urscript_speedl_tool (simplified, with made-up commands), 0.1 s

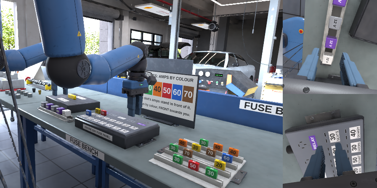R -15 208 768, 0 100 1, -65 0 -76, 24. L -382 193 1004, 0 100 0, 65 0 76, 44. Base. Camera 1176, 1 18 98, 100 -5 0

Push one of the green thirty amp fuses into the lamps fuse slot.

right: speedl(in_tool([0.227, 0.005, -0.002, 0.00, 0.00, 0.00]), a=5)
right: rq_move(190)
left: speedl(in_tool([0.000, 0.000, 0.000, 0.00, 0.00, 0.00]), a=5)
left: rq_move(136)
set_base([0.000, 0.000, 0.00])
